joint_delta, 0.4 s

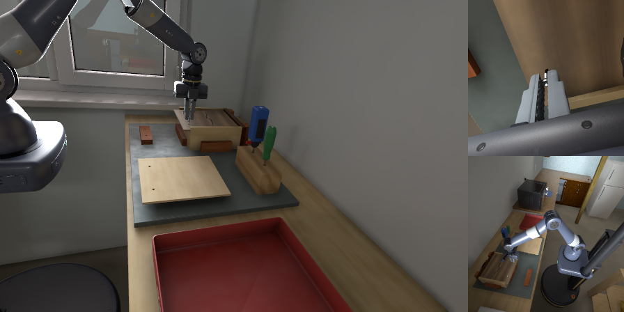R joints -21 50 70 0 60 110, 559 197 129, 0 0 -100, 100 2 0, 8. Torso joints 591. Base. Camera 357 -726 454, 36 82 -44, 93 -34 14

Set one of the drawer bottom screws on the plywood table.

R457442614500444542493 B500500500
